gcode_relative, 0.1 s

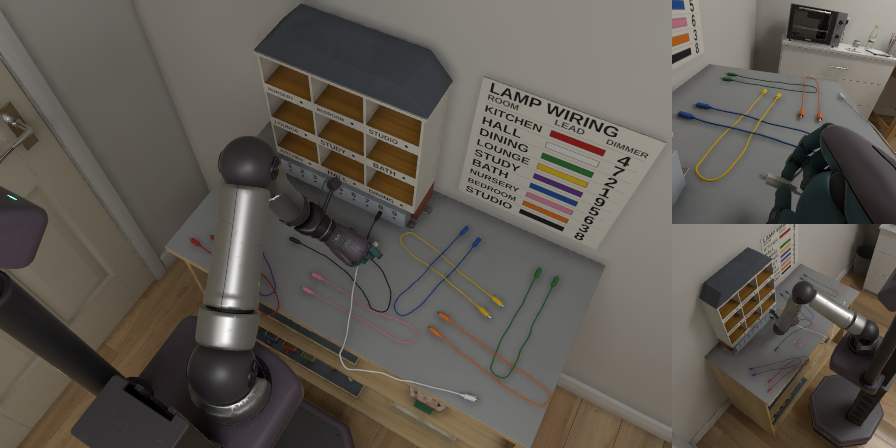R 536 -29 50, 43 -29 -85, -28 -94 17, 0, tips 17 35 105, 19 57 108, 7 45 62, -10 42 56, -22 42 51. Base. Camera -88 -370 1327, 43 30 -85, 51 -86 -5

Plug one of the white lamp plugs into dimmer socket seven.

G91 G1 X12.6 Y16.7 Z-4.0 A-0.5 B0.0 C3.1 S0.0
